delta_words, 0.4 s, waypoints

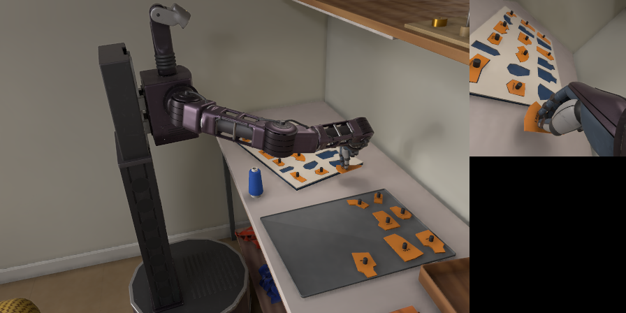R 319 718 1169, 0 100 0, 2 0 100, 3, tips 12 31 105, 20 47 106, 5 48 105, -8 35 48, -18 35 44. Base. Camera 782, -4 49 87, 100 8 0

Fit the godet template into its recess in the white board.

R right 1 down 1 away 71 ccw 18 close 3t503509497i498493497m500497498r500499500l500500500
